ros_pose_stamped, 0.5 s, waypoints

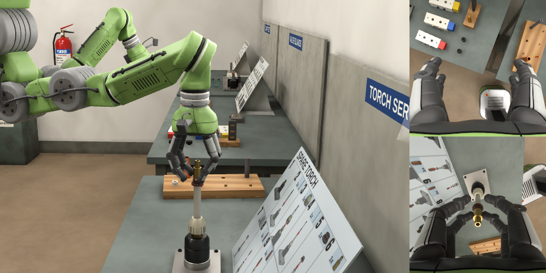R 457 -523 1020, 1 0 -100, -83 55 0, 23, tips 18 -19 147, 18 20 146, -18 14 145, -18 -15 146. L 535 273 1095, 46 0 -89, 0 -100 0, 126, tips 18 74 147, 18 -74 147, -18 -74 147, -18 74 147. Base. Camera 177 -1447 1363, 30 92 -26, 95 -31 1
right_pose: {position: {x: 0.4571, y: -0.5232, z: 1.0196}, orientation: {x: -0.474, y: 0.881, z: -0.001, w: 0.003}}
right_gripper: {position: 0.0230}
right_thumb: {thumb_x: 0.0184, thumb_y: -0.0193, thumb_z: 0.1466}
right_index: {index_x: 0.0184, index_y: 0.0197, index_z: 0.1464}
right_middle: {middle_x: -0.0184, middle_y: 0.0139, middle_z: 0.1455}
right_ring: {ring_x: -0.0184, ring_y: -0.0147, ring_z: 0.1456}
left_pose: {position: {x: 0.5349, y: 0.2730, z: 1.0954}, orientation: {x: -0.972, y: 0.002, z: -0.237, w: 0.001}}
left_gripper: {position: 0.1261}
left_thumb: {thumb_x: 0.0184, thumb_y: 0.0740, thumb_z: 0.1466}
left_index: {index_x: 0.0184, index_y: -0.0740, index_z: 0.1466}
left_middle: {middle_x: -0.0184, middle_y: -0.0741, middle_z: 0.1466}
left_ring: {ring_x: -0.0184, ring_y: 0.0740, ring_z: 0.1466}
base: {forward: 0.0000, left: 0.0000, turn_left: 0.000}

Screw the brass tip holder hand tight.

right_pose: {position: {x: 0.4499, y: -0.5062, z: 1.0205}, orientation: {x: 0.067, y: 0.998, z: 0.001, w: 0.001}}
right_thumb: {thumb_x: 0.0184, thumb_y: -0.0193, thumb_z: 0.1467}
right_index: {index_x: 0.0184, index_y: 0.0196, index_z: 0.1464}
right_middle: {middle_x: -0.0184, middle_y: -0.0020, middle_z: 0.1385}
right_ring: {ring_x: -0.0184, ring_y: 0.0014, ring_z: 0.1388}
left_pose: {position: {x: 0.5356, y: 0.2725, z: 1.0954}, orientation: {x: -0.972, y: 0.002, z: -0.237, w: 0.001}}
left_index: {index_x: 0.0184, index_y: -0.0741, index_z: 0.1465}
left_ring: {ring_x: -0.0184, ring_y: 0.0741, ring_z: 0.1465}
base: {forward: 0.0003, left: -0.0003, turn_left: 0.000}
